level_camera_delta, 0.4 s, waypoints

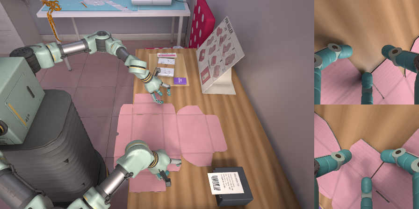R 60 769 350, 49 84 25, -87 48 11, 49, tips 0 -33 146, 27 15 146, -28 16 147. L 43 773 748, 54 84 2, 84 -54 4, 49, tips 0 33 147, 28 -15 146, -28 -15 147. Base. Camera 1586, 1 75 66, 100 -1 0

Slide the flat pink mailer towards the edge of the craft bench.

R468504498498500506506t500500500i506508502m499500500 L467504498500500505506t500500500i502495501m498495501
